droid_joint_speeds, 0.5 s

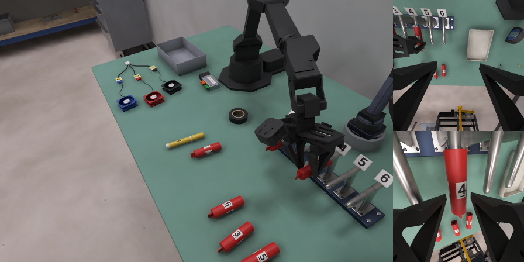R joints 66 29 76 4 54 65, 275 49 99, 9 36 -93, -1 93 36, 38. L joints 51 -1 76 -1 105 50, 278 205 302, 1 2 -100, 2 100 2, 66. Camera 620 271 566, -29 -68 -68, -88 47 -9

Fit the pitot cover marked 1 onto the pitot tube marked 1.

[-0.01, -0.09, 0.01, 0.01, 0.05, -0.02, 0.43, 0.00, 0.00, 0.00, 0.00, 0.00, 0.00, 0.00]
